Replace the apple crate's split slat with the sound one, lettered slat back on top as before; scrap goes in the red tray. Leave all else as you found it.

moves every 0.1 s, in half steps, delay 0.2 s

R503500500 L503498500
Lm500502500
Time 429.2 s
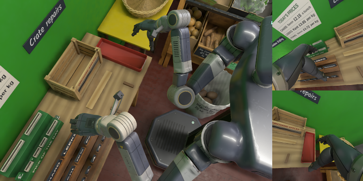C567 R521692395488599489428499569096t515488623i521606624m504606625r487607622l472604602e560687324 L469691295493599510598508484096t515512623i521394624m504394625r487393622l472396602e523690227

Li498500500m500519499r500511501l500502501
R503498503 Li496500500m500544485r500542494l502524507
Li495500500m502556462r502564467l506554496
Lm502543456r503553448l507562468
Li498500500m502519467r502525453l504539454
Ll501513464
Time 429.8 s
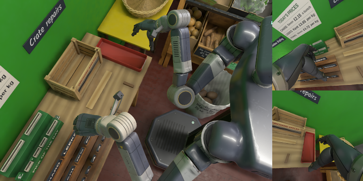C567 R521692395489599489428499569096t515488623i521606624m504606625r487607622l472604602e560687325 L469691295493599510598508484074t515512623i516395624m505452592r489456593l477448599e523690227

Lm500501493r500500492l501500485
Lm500500496r500500497l501500497
Ll501500498
Ri501500500r500489501l500498501
Ri502500500m501500500r500458494l502476507 Ll500500498
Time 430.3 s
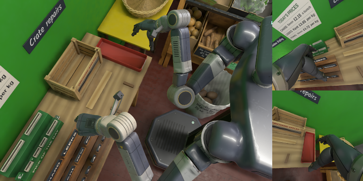C567 R521692395489599489428499569096t515488623i521606624m504606625r487607622l472604602e560687325 L469691295493599510598508484072t515512623i516395624m506456575r490460567l479461563e523690227

Rm502500500r502436467l506446496 Ll500500498
Rm502500500r503447447l507438468
Ri501500500r502475452l504461454
Rl501487464
Rl501500483
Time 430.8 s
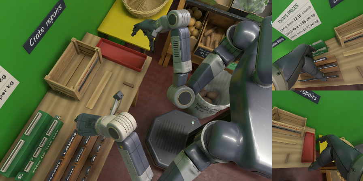C567 R521692395489599489428499569096t515488623i523606624m506606625r490539574l478538578e560687325 L469691295493599510598508484072t515512623i516395624m506456575r490460566l478461560e523690227

Rr500500498l501500495
R501498502l501500496
R495492504501500504500l500500498
R487482509502502509500e492504512
R478470514503502513500e485508523
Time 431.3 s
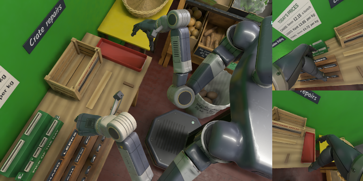C567 R521691395487599490428498569096t515488623i524605624m506606625r490540567l479539560e560687325 L469691295493599510598508484072t515512623i516395624m506456575r490460566l478461560e523690227

R469460519504504517500e482510528 L503498503
R459450522505504522500e479510537
R451440523507502526500e475512545
R449430523508502530500e475514553
R444424521508500530500e472514563
